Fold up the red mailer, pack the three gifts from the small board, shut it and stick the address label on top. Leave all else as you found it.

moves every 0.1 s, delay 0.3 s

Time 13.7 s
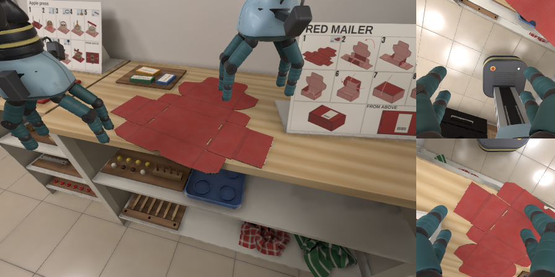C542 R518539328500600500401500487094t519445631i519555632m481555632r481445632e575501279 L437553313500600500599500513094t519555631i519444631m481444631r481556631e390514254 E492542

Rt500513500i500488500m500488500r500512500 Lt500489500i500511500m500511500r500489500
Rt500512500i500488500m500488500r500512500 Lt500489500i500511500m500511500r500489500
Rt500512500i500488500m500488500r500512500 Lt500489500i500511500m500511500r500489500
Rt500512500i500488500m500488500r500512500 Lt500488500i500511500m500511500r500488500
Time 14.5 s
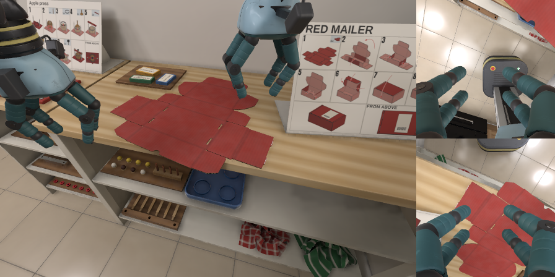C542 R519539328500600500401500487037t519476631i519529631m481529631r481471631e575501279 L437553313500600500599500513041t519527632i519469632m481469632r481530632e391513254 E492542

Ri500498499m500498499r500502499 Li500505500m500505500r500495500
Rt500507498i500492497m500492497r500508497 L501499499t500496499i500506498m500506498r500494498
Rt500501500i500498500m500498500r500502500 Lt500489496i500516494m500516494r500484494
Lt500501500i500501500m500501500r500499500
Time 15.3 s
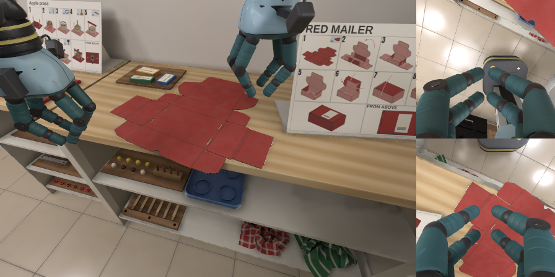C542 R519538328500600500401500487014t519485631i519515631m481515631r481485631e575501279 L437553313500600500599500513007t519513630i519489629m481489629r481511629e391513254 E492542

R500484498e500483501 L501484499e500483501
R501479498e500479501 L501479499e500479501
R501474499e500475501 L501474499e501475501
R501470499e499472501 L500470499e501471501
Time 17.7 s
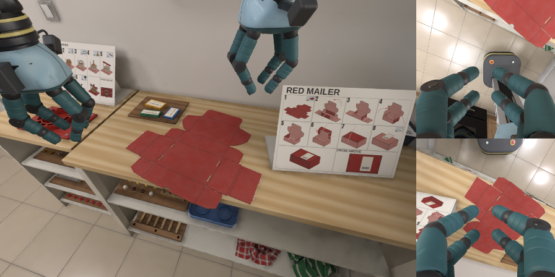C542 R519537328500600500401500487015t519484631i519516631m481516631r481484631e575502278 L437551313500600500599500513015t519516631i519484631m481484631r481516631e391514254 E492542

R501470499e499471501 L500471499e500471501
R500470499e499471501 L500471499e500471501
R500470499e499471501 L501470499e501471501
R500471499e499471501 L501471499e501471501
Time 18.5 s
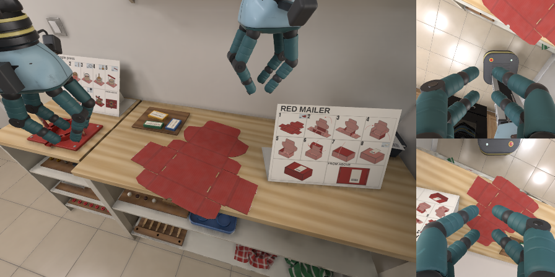C542 R519537328500600500401500487015t519484631i519516631m481516631r481484631e574502278 L437551313500600500599500513015t519516631i519484631m481484631r481516631e391514254 E492542

R500469499e499470501 L501470498e500470501
R500471499e499470501 L501471498e500470501
R500473499e500471501 L501473498e500471501
R501477499e501473501 L500477499e499473501
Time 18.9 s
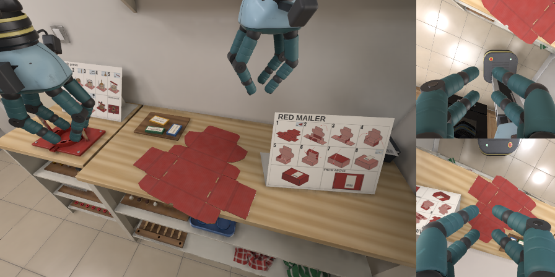C542 R519537327500600500401500487015t519484631i519516631m481516631r481484631e575502278 L437551313500600500599500513015t519516631i519484631m481484631r481516631e391514254 E492542

R501482499e501479501 L500482499e499479501
R501487499e501485501 L500487499e500485501
hold
hold
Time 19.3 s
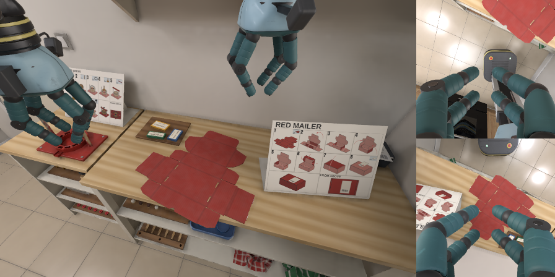C542 R519538328500600500401500487015t519484631i519516631m481516631r481484631e575502278 L437552313500600500599500513015t519516631i519484631m481484631r481516631e391514254 E492542

hold
hold
hold
L503501499500501499500
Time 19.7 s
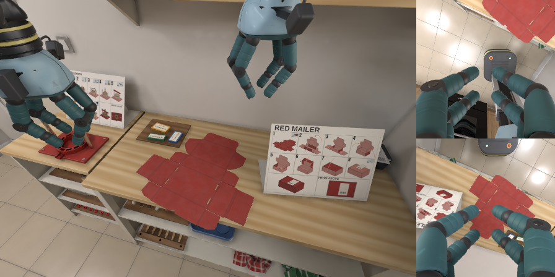C542 R519539328500600500401500487015t519484631i519516631m481516631r481484631e575501278 L437553313500600500599500513015t519516631i519484631m481484631r481516631e391513254 E492542

L508506501500503496500
L516513504499507491500
L526522506499511485500
L536530508499515479500e494517514
L546536509500517472500e493523516
L556539510501518465500e491529518
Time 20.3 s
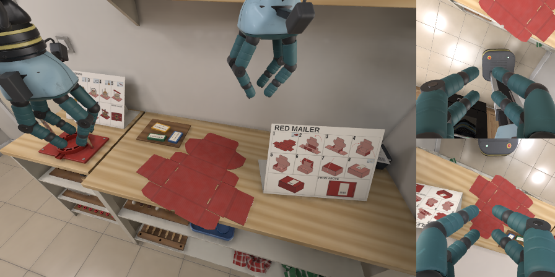C542 R519538328500600500401500487015t519484631i519516631m481516631r481484631e575501279 L439555313503600500599497511015t519516631i519484631m481484631r481516631e390514254 E492542

L564540510503517459500e489536519
L568539510506514454500e487543519
L569536513509508450500e486549517
L564532517512501448500e485554513
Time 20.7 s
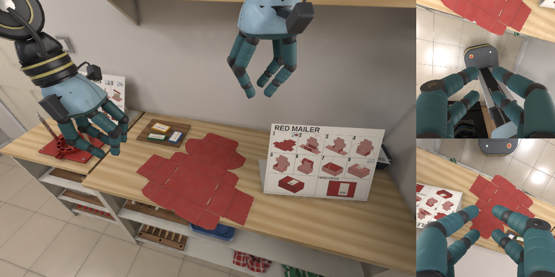C542 R519538328500600500401500487015t519484631i519516631m481516631r481484631e575501278 L452565316528596495596472494016t519516631i519484631m481484631r481516631e389520259 E492542

L555530524514491448500e485560509
L541531532514479452500e485563503
L523533542508464457500e486567498
L498538553494447462500e487567490
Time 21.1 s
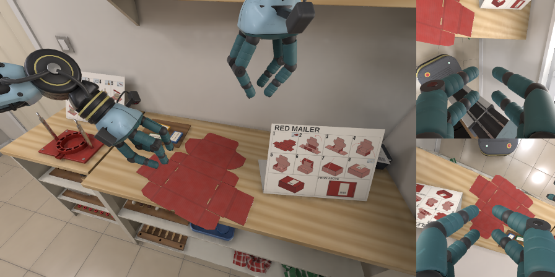C542 R519538328500600500401500487015t519484631i519516631m481516631r481484631e575501278 L474576320569572494570431480016t519516631i519484631m481484631r481516631e385533265 E492542

L471549561473432465500
L451566559456424468500e492560482
L451573548448426472500e501558489
L469565532451434475500e514561500
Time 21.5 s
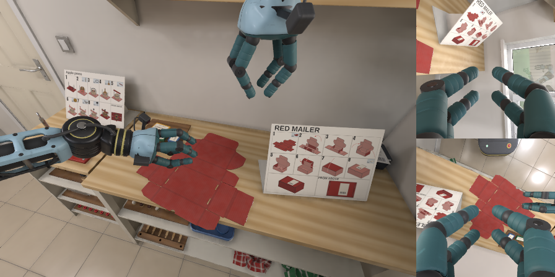C542 R519539328500600500401500487015t519484631i519516631m481516631r481484631e575501278 L485584332592531523535407487016t519516631i519484631m481484631r481516631e381552266 E492542

L492548519456442477500e528567509
L504533507461446477500e538572510
L503527496462448477500e546574506
L493529484460447476500e550573497
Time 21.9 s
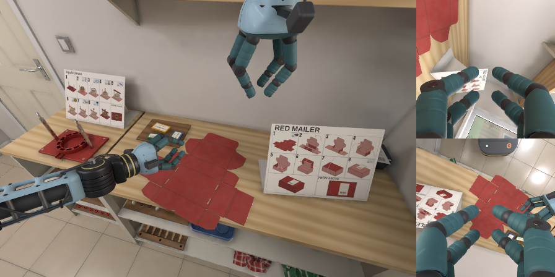C542 R519538328500600500401500487015t519484631i519516631m481516631r481484631e575501278 L472602351564528572491410544016t519516631i519484631m481484631r481516631e381569263 E492542

L479534475457447477500e553571488
L463541470455447479500e554564481
L450549471455450481500e552555478
L443554474456455483500e547544478
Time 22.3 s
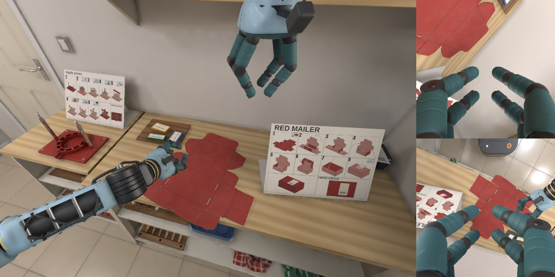C542 R519538328500600500401500487015t519484631i519516631m481516631r481484631e575501278 L471613352530550581443441557016t519516631i519484631m481484631r481516631e392591264 E492542

L444558473457461484500e542535479
L450558469459468485500e538527481
L458556463462473485500e533522483
L468551460466478486500e528517484
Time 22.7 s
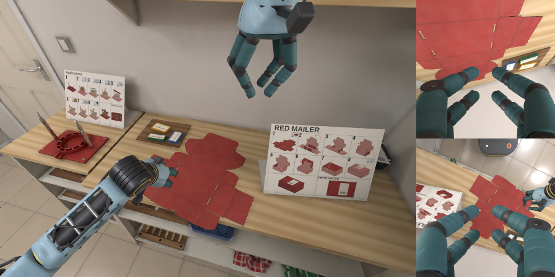C542 R519538328500600500401500487015t519484631i519516631m481516631r481484631e575501279 L458627344506580559409480536016t519516631i519484631m481484631r481516631e407609258 E492542

L477544460471482487500e523514486
L485536464476486489500e519510489
L491527471481490492500e514507492
L495517479487494495500e510504495
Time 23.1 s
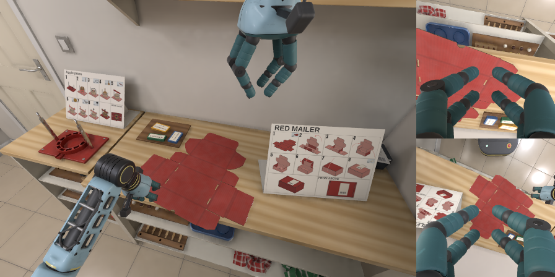C542 R519538328500600500401500487015t519484631i519516631m481516631r481484631e575501278 L444644334508597524401506509016t519516631i519484631m481484631r481516631e417616252 E492542

hold
L499503494497498499500
hold
hold
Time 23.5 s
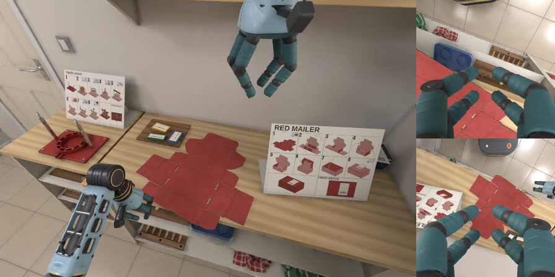C542 R519538328500600500401500487015t519484631i519516631m481516631r481484631e575501278 L440654324516599504402517494016t519516631i519484631m481484631r481516631e422619249 E492542

L500500499
hold
R500500498
R499501498500499501500
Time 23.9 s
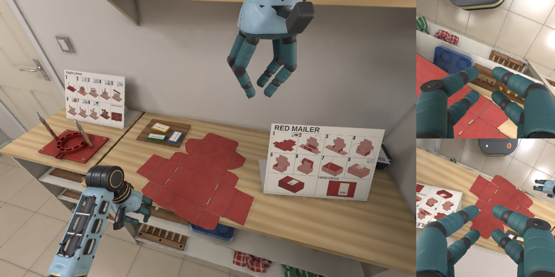C542 R519538328500600500401500487015t519484631i519516631m481516631r481484631e575501278 L440655323517598501402517492016t519516631i519484631m481484631r481516631e423619248 E492542

R496504498499497503500
R491509497497493506500
R484515496494488509500
R478520494492483514500
R472524491491479519500
R467527488489476524500
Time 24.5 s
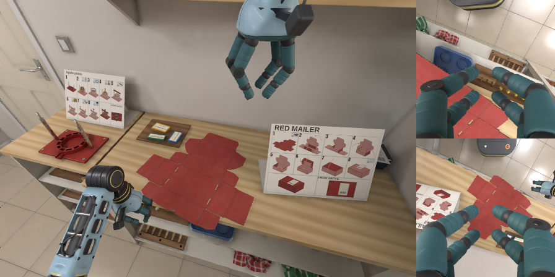C542 R518539327498600499401497484015t519484631i519516631m481516631r481484631e576502279 L440655323517598501402517492016t519516631i519484631m481484631r481516631e423619248 E492542

R463527484489474530500
R460524481489473536500
R458519479489474542500
R458513479490476547500
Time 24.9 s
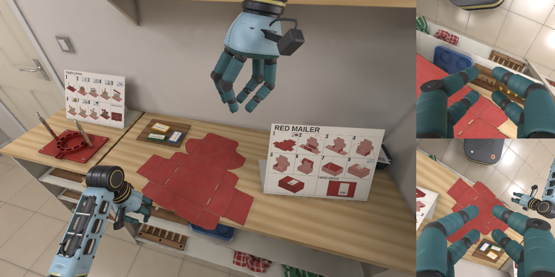C542 R509546325482598488408479466016t519484631i519516631m481516631r481484631e578507284 L440655323517598501402517492016t519516631i519484631m481484631r481516631e423619248 E492542

R461506481492479552500
R466498485495485556500
R474490493497492558500
R483485503500501559500e533569504
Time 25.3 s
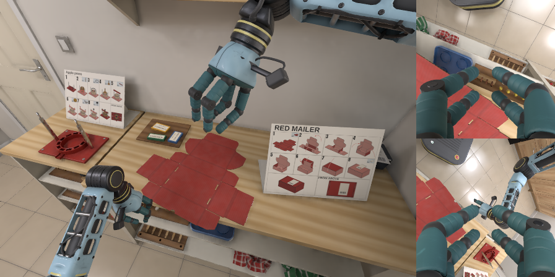C542 R496553319453582468437443448016t519484631i519516631m481516631r481484631e584518292 L440655323517598501402517492016t519516631i519484631m481484631r481516631e423619248 E492542

R494483514502511558500e534571496
R506485527504521554500e535570487
R519491539506530548500
R528499547508538539500
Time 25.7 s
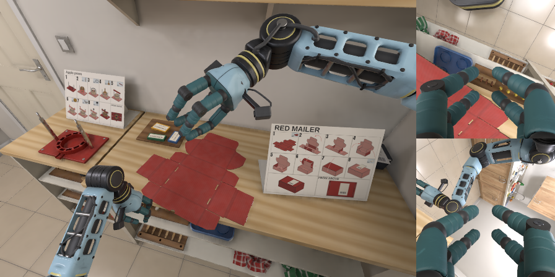C542 R485551316420542457486418445016t519484631i519516631m481516631r481484631e592536296 L440655323517598501402517492016t519516631i519484631m481484631r481516631e423619248 E492542

R518493547505542532500
R493473539496541529500e498555494
R475453530485536528500e474561511
R473447526473532527500e456571517
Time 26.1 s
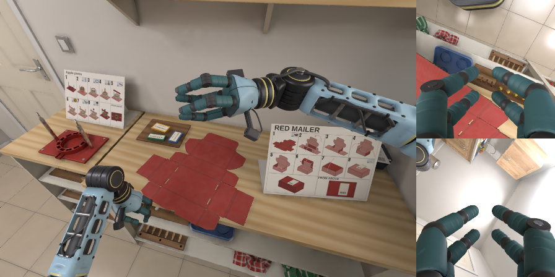C542 R488546326402495480516422439016t519484631i519516631m481516631r481484631e603556291 L440655323517598501402517492016t519516631i519484631m481484631r481516631e422619248 E492542

R490456527464529523500e448578510
R512477528456526518500e443585498
R534505526451521511500e440588484
R550532521448515506500e438587469
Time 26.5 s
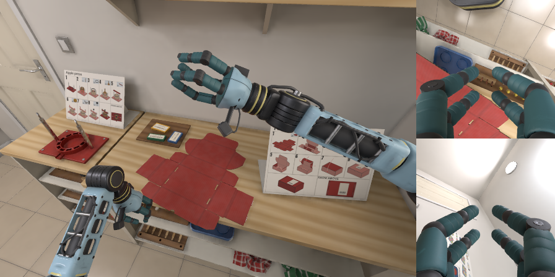C542 R484534338408467521515421440016t519484631i519516631m481516631r481484631e599572292 L440655323517599501402517492016t519516631i519484631m481484631r481516631e422619248 E492542

R560559513447509501500e438581455
R565580503450504494500e444568448
R567594495454503484500e460548454
R569598491460503471500e481526469
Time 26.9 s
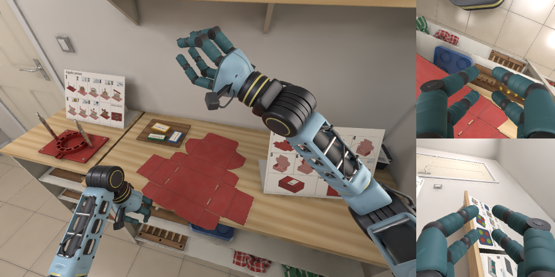C542 R490530348423473557518404478016t519484631i519516631m481516631r481484631e584596290 L440655323517598501402517492016t519516631i519484631m481484631r481516631e423619248 E492542

R572595487465502461500e501509486
R577586481467501456500e513498497
R578583476468498454500e517494502
R560590481473489453500e510497500
